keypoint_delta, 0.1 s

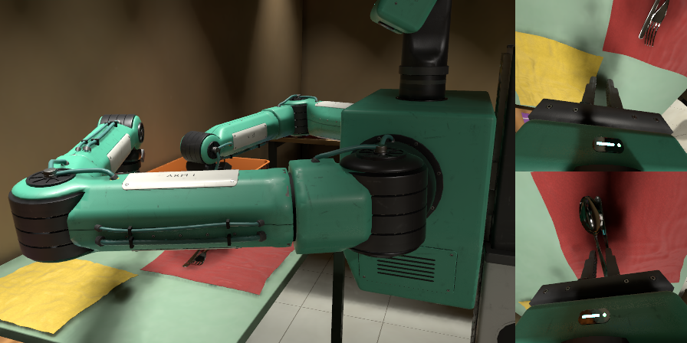R -131 444 1104, -1 100 0, 93 0 -37, 17. L -268 382 961, 0 100 0, 96 0 -29, 20. Base. Camera 489, 0 26 97, 100 1 0

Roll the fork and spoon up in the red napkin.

R500490500501500500501500500 L500504500502500505500500495 B500500500
